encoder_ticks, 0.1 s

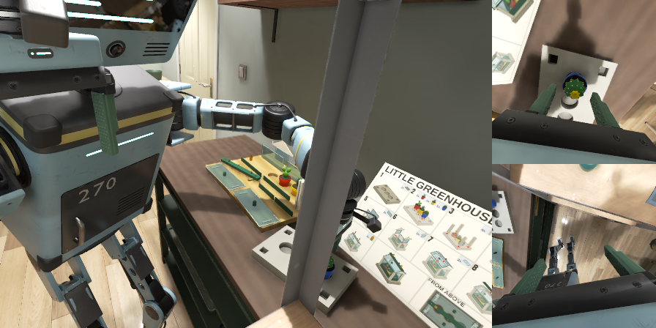R joints 153 46 -84 103 -51 115 -112, 367 -228 466, 0 0 -100, 0 -100 0, 110. L joints 115 31 -104 72 -85 78 26, 606 226 96, 2 0 -100, -25 -97 -1, 65. Torso joints 442. Base. Camera 657 -350 600, -43 79 -44, 86 50 7
3793,2566,1091,3216,1465,3360,771,110,3357,2398,861,2866,1086,2932,2346,65,442,0,0,2048

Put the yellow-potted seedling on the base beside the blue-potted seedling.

3793,2566,1090,3217,1465,3360,771,110,3408,2444,868,2917,1106,2975,2358,72,442,0,0,2048
